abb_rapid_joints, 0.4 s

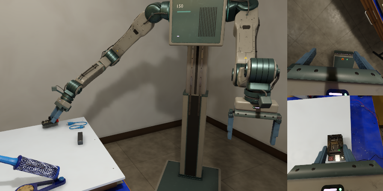R joints -10 49 76 23 -35 47, 490 -706 40, 56 -38 -74, -61 -79 -5, 45. L joints 44 0 63 0 -107 0, 724 238 192, 0 0 -100, 0 -100 0, 110. Torso joints 929. Camera 1426 121 524, -91 -30 -29, -31 95 -1
T_ROB_R: MoveAbsJ [-10.0,48.5,76.4,22.8,-34.6,46.5], vmax, fine, tool0;
T_ROB_R: g_MoveTo 44.9;
T_ROB_L: MoveAbsJ [44.4,0.0,62.6,0.0,-106.9,0.0], vmax, fine, tool0;
T_ROB_L: g_MoveTo 110.0;
Set_torso [928.6];

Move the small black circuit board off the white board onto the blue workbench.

T_ROB_R: MoveAbsJ [-12.0,56.7,80.8,41.4,-48.7,68.7], vmax, fine, tool0;
T_ROB_R: g_MoveTo 34.9;
